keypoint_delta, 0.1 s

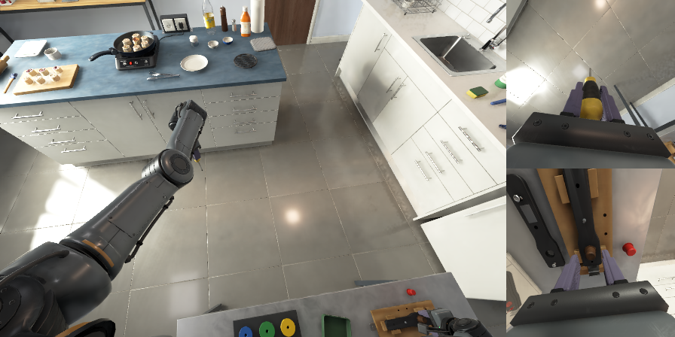R 633 900 -125, 15 99 3, -17 -1 99, 42. L -270 770 513, 1 100 -2, 70 -2 -71, 30. Base. Camera 962, 0 87 50, 100 0 0

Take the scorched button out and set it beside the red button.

R500514500500500500500500500 L500499500480501522521500479 B500500500
